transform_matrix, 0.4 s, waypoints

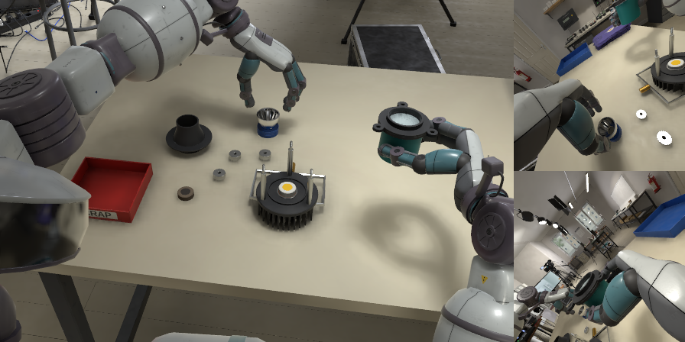R 684 -424 185, 56 80 -21, 82 -58 0, 57, tips 25 18 153, 29 96 154, 5 96 153. L 939 -190 81, 0 0 -100, 1 100 0, 60, tips 21 -18 153, 30 -98 155, 6 -98 154. Base. Camera -39 -234 746, 75 5 -66, 7 -100 0
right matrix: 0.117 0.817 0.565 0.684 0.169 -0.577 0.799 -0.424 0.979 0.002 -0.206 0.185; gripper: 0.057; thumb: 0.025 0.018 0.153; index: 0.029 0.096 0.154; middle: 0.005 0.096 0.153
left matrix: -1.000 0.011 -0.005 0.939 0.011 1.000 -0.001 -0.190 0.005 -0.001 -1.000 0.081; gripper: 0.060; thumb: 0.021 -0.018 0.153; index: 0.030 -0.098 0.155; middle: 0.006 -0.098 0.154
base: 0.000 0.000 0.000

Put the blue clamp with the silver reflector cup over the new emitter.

right matrix: 0.117 0.818 0.563 0.684 0.169 -0.575 0.800 -0.424 0.979 0.002 -0.206 0.185; gripper: 0.043; thumb: 0.026 0.060 0.142; index: 0.029 0.070 0.149; middle: 0.006 0.081 0.149
left matrix: -1.000 0.010 -0.004 0.939 0.010 1.000 -0.001 -0.190 0.004 -0.001 -1.000 0.039; thumb: 0.021 -0.019 0.153; index: 0.030 -0.096 0.155; middle: 0.006 -0.097 0.154
